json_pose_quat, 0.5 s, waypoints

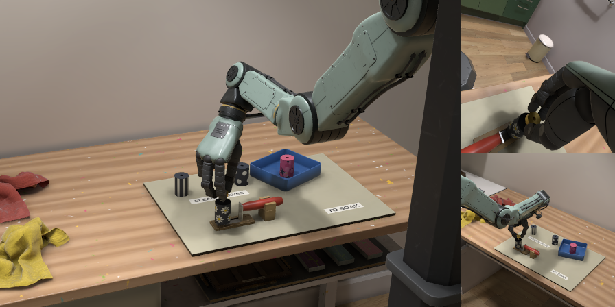R 609 92 104, 0 0 -100, -58 82 0, 17, tips 21 34 148, 31 71 150, 8 69 150, -13 51 67. Base. Camera -833 725 933, 83 -37 -42, -40 -92 2
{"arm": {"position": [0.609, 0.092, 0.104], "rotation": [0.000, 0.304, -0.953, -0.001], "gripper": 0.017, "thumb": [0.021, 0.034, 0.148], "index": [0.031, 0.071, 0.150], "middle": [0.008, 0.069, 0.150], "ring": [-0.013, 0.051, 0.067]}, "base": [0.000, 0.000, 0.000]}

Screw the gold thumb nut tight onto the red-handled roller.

{"arm": {"position": [0.609, 0.093, 0.096], "rotation": [0.000, 0.314, -0.950, -0.001], "gripper": 0.002, "thumb": [0.022, 0.044, 0.146], "index": [0.030, 0.066, 0.148], "middle": [0.007, 0.066, 0.148], "ring": [-0.013, 0.051, 0.068]}}
